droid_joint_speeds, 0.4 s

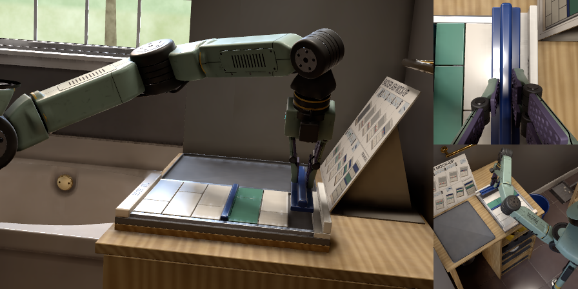R joints -14 114 92 69 86 109 -122, 809 -148 103, 13 36 -92, 94 -35 0, 15. Torso joints 570. Base. Camera 378 -1171 360, 24 95 -19, 97 -23 7

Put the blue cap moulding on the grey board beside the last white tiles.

[0.00, -0.02, 0.01, 0.02, 0.01, -0.02, -0.02, 0.93, 0.000, 0.000, 0.000, 0.000]
